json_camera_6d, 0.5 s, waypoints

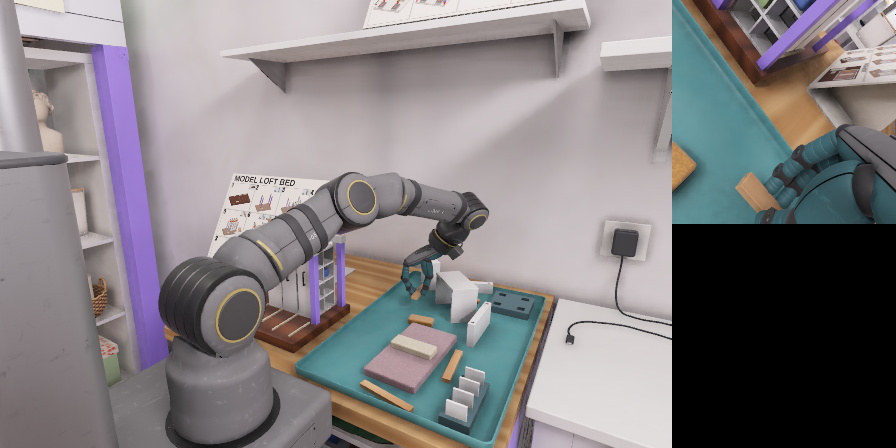R 188 150 931, 8 96 28, -88 -6 46, 11, tips 13 29 105, 20 52 105, 5 52 106. Base. Camera 438, -2 -97 -26
{"arm": {"position": [0.188, 0.150, 0.931], "rotation": [-0.459, 0.283, -0.842, -0.885, -0.065, 0.461], "gripper": 0.011, "thumb": [0.013, 0.029, 0.105], "index": [0.020, 0.052, 0.105], "middle": [0.005, 0.052, 0.106]}, "base": [0.000, 0.000, 0.000]}

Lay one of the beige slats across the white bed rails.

{"arm": {"position": [0.065, -0.004, 0.900], "rotation": [-0.485, 0.285, -0.827, -0.871, -0.076, 0.485], "gripper": 0.000, "thumb": [0.013, 0.034, 0.104], "index": [0.020, 0.050, 0.105], "middle": [0.005, 0.049, 0.105]}, "base": [0.000, 0.000, 0.000]}
